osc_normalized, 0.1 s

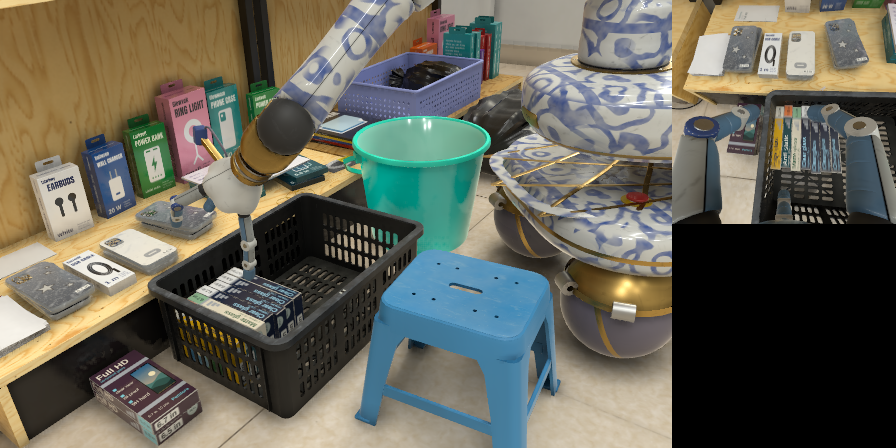R 768 87 284, 57 -42 -71, -81 -42 -41, 109, tips 0 -40 147, 33 19 147, -95 55 129. Camera 635 946 709, -8 -88 -47, -99 12 -6

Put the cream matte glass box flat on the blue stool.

[0.000, 0.000, -0.046, 0.000, 0.000, 0.000, -0.54, 0.000, 0.000, 0.000, 0.000, 0.000, 0.000, 0.000, 0.000, 0.000]
